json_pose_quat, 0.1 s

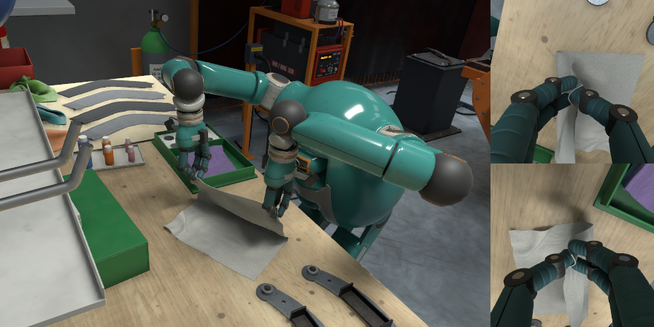R 514 -40 103, -6 4 -100, -95 -31 4, 0, tips 0 -5 144, 12 4 146, -12 6 145. L 440 182 104, -6 -5 -100, 94 32 -8, 0, tips 0 6 146, 12 -2 147, -12 -6 147. Base. Camera 978 697 654, -56 -66 -51, -79 61 7
{"right": {"position": [0.514, -0.040, 0.103], "rotation": [0.001, -0.810, 0.585, 0.036], "gripper": 0.000, "thumb": [0.000, -0.005, 0.144], "index": [0.012, 0.004, 0.146], "middle": [-0.012, 0.006, 0.145]}, "left": {"position": [0.440, 0.182, 0.104], "rotation": [0.010, -0.582, -0.812, 0.039], "gripper": 0.000, "thumb": [0.000, 0.006, 0.146], "index": [0.012, -0.002, 0.147], "middle": [-0.012, -0.006, 0.147]}, "base": [0.000, 0.000, 0.000]}

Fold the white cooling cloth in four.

{"right": {"position": [0.525, -0.035, 0.095], "rotation": [-0.009, -0.810, 0.586, 0.038], "thumb": [0.000, 0.004, 0.139], "index": [0.012, -0.003, 0.143], "middle": [-0.012, -0.002, 0.142]}, "left": {"position": [0.451, 0.187, 0.096], "rotation": [0.019, -0.582, -0.812, 0.049], "thumb": [0.000, -0.010, 0.138], "index": [0.012, 0.010, 0.141], "middle": [-0.012, 0.005, 0.141]}}
